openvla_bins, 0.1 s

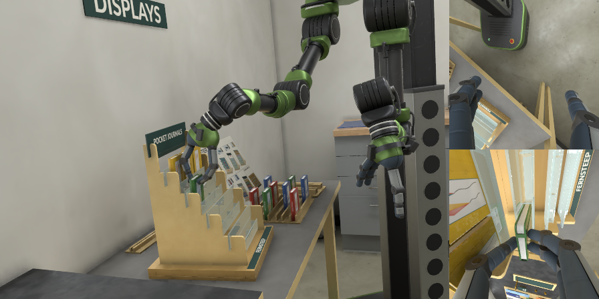R -76 78 1111, -15 99 -2, 96 15 -23, 12, tips 0 -16 146, 12 14 146, -12 13 147. L 368 108 955, 5 91 41, 22 39 -90, 126, tips 0 75 145, 12 -74 147, -12 -74 147. Base. Camera 504, -11 -98 -16

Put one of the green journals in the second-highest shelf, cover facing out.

129 121 127 128 128 128 37 128 127 127 128 129 127 128 129 127 128 128 128 128 128 128 255 128 128 128 128 128 128 128 128 128 128 128 128
